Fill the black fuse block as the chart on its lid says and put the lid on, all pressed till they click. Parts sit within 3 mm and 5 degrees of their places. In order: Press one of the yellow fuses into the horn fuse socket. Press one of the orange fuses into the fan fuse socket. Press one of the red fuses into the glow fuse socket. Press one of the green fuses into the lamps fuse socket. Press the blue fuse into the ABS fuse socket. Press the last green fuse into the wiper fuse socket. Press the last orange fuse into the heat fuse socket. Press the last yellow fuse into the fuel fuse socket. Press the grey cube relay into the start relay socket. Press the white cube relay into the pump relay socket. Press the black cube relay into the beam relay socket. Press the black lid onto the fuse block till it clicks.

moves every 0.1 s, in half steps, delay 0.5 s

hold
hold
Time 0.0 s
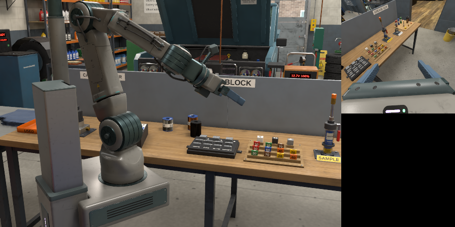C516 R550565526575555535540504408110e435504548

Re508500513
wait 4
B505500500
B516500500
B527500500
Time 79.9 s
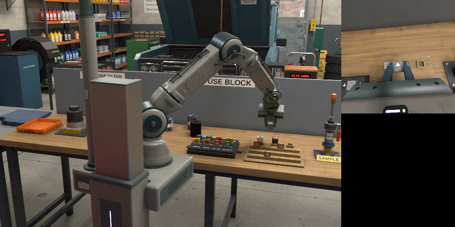C516 R616629661518581556595500470027e550530583

R375500518
R375500518
R377502520
R380508519
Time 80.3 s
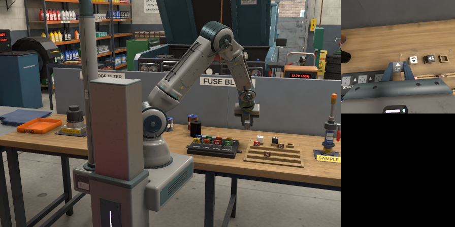C516 R590629664518581556595500470027e541521581

R399520515
R434534509
R468536505
R489526502
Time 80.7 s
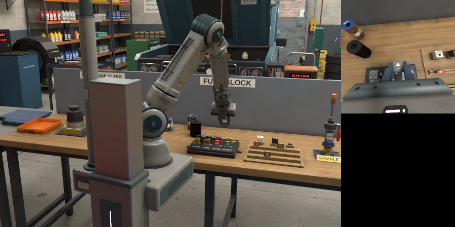C516 R563629668518581556595500470027e533515581

R498514499
R500506500
hold
hold
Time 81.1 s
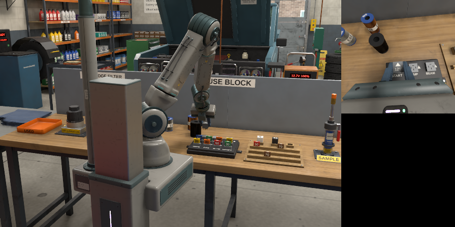C516 R542633671518581556595500470027e532515585

R500498500501500498500
hold
R500500500
hold
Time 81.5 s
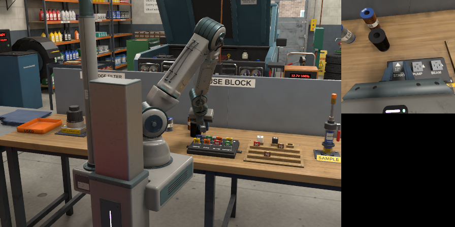C516 R541637671517581556595500470027e537519587

hold
R498510499
R498518499
R500520500
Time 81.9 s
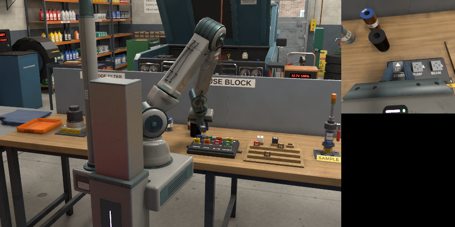C516 R541637672518581556595500470027e537519586

R500516500
R500520500
R498526499
R499534502
R499540502
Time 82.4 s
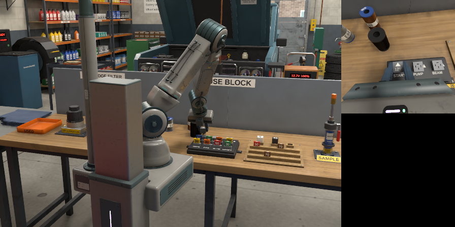C516 R541639672518581556595500470027e539521587

R499538502
hold
hold
hold
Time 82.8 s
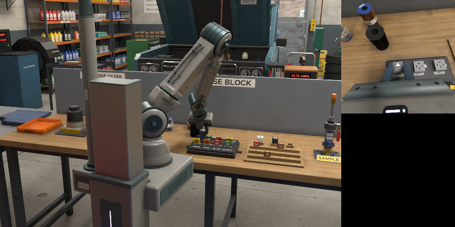C516 R541641671519580557595499470027e543524588

R498516499
R498500499
R498498499
hold
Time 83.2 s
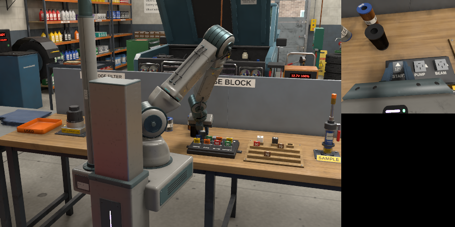C516 R541643672519579558595499470027e545526588

hold
R498498499499500502511
hold
hold
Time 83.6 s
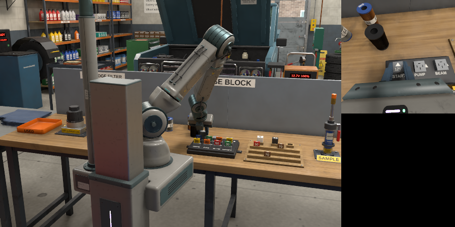C516 R541643672518580558595500470027e544525587

hold
R503486499
R503460499
R513448499496500499500
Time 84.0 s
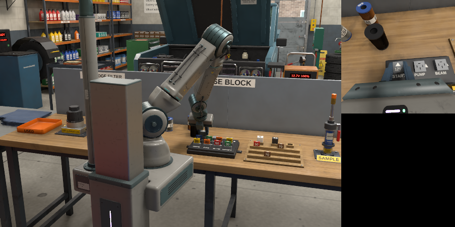C516 R541643672518580557595500470035e544525588

R534456496492500502500
R551466495488500504500
R555474496487500506500
R554482497488500504500
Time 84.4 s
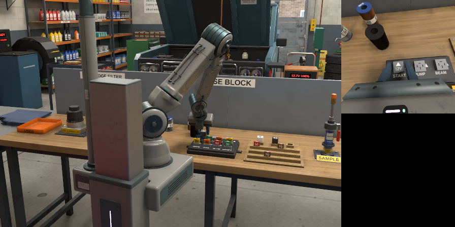C516 R541641672518580557595500470038e542523587

R555494496486500503500e453498550
R563500491485500505500
R576504490480502506500
R593504489474502507500
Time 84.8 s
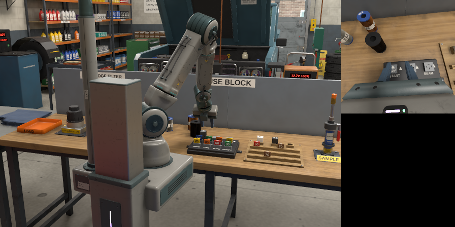C516 R547632671517584552595500470038e527513588

R609504488468500508500
R616504483466500509500
R614506484467502510500
R611508487469502511500
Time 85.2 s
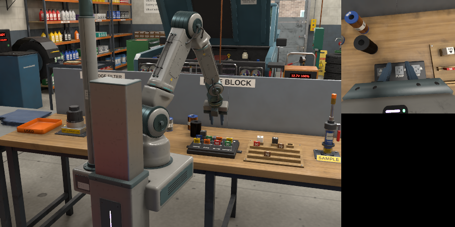C516 R559630670513589545596501471038e516512598

R609514488471500507500
R603522489475500505500
R581530493482500505500
R553536496491500503500
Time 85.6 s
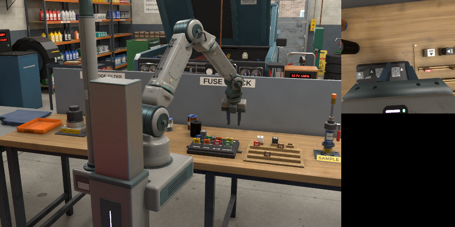C516 R580630668508596525596500471038e519520612

R526532498
R507520500
R501510503
hold
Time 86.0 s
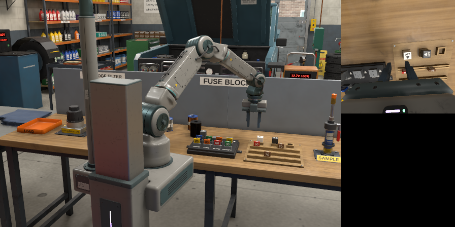C516 R602633666502600504596500470038e533538622

hold
R500500500
hold
hold
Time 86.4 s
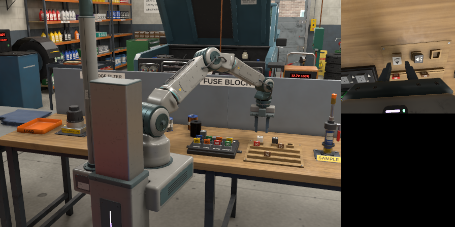C516 R610640665500600500595500470038e539548625

R500502500
R497512501
R495526504
R495536504
R497538501
R499528497
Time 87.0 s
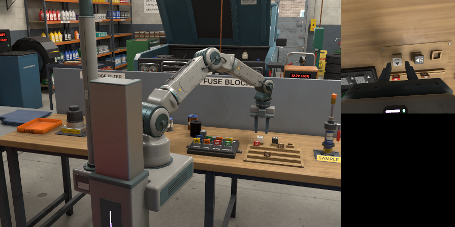C516 R610641665500600500596500470038e539548625

R501516498
R500506500
hold
hold
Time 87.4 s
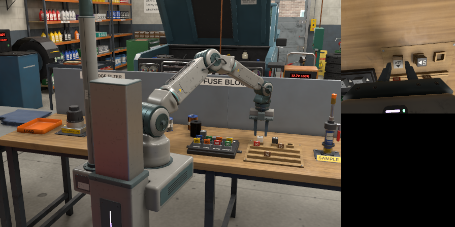C516 R609645666500600500596500470038e540550626

hold
R500500500500500500462
hold
hold
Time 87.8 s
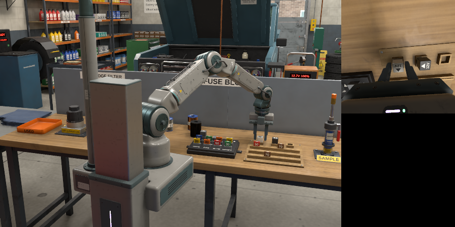C516 R609649666500600500596500470038e540552626

hold
R500484500
R500454500500498500500
R494434501500482500500
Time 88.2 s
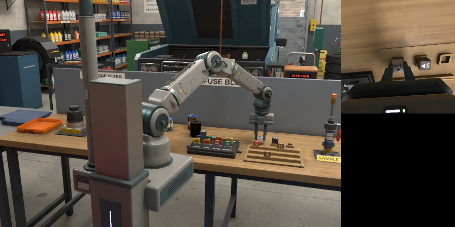C516 R609649666500600500596500470027e540552626

R486432500499454502500
R474444500499432502500e489454473
R467456500499426502500
R460470500500424500500
R457482500500424500500
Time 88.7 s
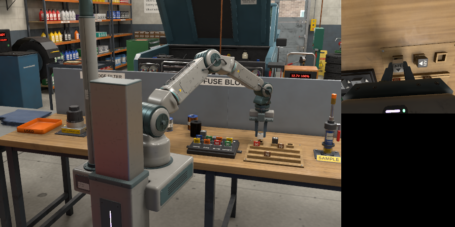C516 R609645666500600500596500471027e540550626

R455490499501426503500
R456494497501426503500
R458498499499424502500
R457498500499424502500
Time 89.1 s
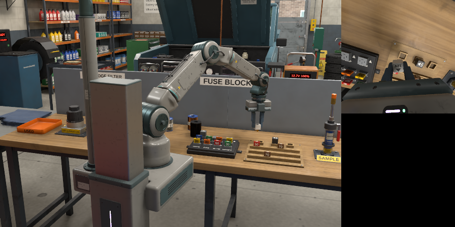C516 R603632666500600500598500519027e536541621

R458500501499426502500
R460500500501426503500
R458500499499426502500
R458498501500424500500
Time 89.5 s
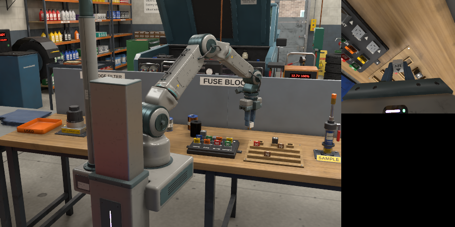C516 R594630665500600500574500568027e533533617

R458500501500424500500
R460500500501426503500e501484477
R458500499501426503500e502484475
R457500500501424503500e498484477
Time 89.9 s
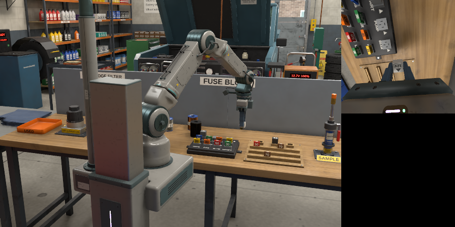C516 R585631665500600500528500596027e531528613

R452500500500424500500e495486482
R451500499500426500500
R450502500500426500500
R447506501499424502500
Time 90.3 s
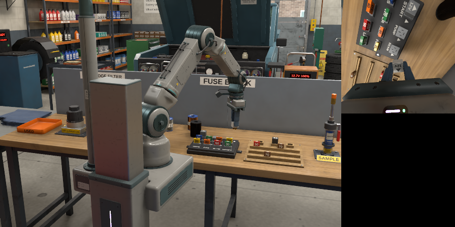C516 R576630665500600500474500597027e530525609

R448518502499434502500
R457530500499452502500
R472532498500472500500
R488524500502488501500
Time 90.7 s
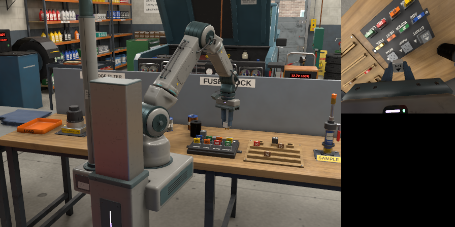C516 R568631665500600500432500573027e529521605

R498512499
R500506500500500500500
R500502500
hold
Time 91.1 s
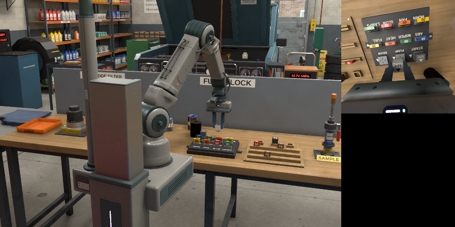C516 R557635665500600500405500533027e528520604

hold
hold
hold
R497506501
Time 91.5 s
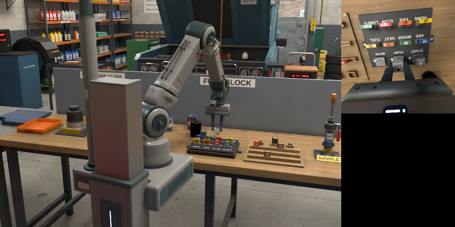C516 R556638665500600500404500530027e529521604

R494514501
R496514499500502500500
R499508502
R500508500
R502512501
R500520500
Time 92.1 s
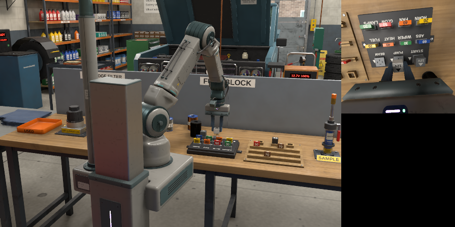C516 R556638665500600500405500530027e529522605

R500528500
R501540498
R501548498
R501548498
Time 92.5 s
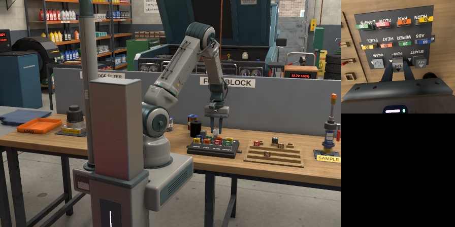C516 R555641665500600500405500531027e530523606

hold
hold
R500518500
R500500500
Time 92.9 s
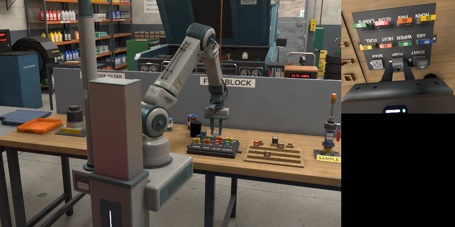C516 R555643666501600501405500531027e530524607

R500496500
hold
hold
R500496500497500501511
